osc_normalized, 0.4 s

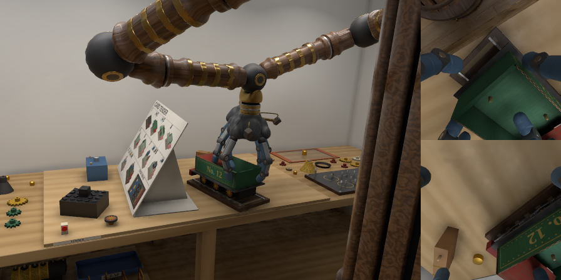R 638 13 112, 12 4 -99, -25 97 0, 195, tips 0 -107 179, 107 0 179, 1 108 179, -107 0 179. L 468 80 114, 0 0 -100, -26 97 0, 115, tips 0 66 179, 60 0 178, 0 -69 179, -61 0 178. Base. Camera -449 611 479, 88 -39 -25, -40 -92 5

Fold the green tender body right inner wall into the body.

[0.117, 0.030, -0.077, 0.007, -0.028, 0.000, -1.00, 0.000, 0.000, 0.000, 0.000, 0.000, 0.000, 0.000, 0.000, 0.000, 0.000, 0.000, 0.000, 0.000, 0.000, 0.000, 0.000, 0.000, 0.000, -0.15, 0.000, 0.000, 0.000, 0.026, 0.000, 0.006, 0.000, 0.017, 0.000, -0.026, 0.000, 0.006, 0.000, 0.000, 0.000]
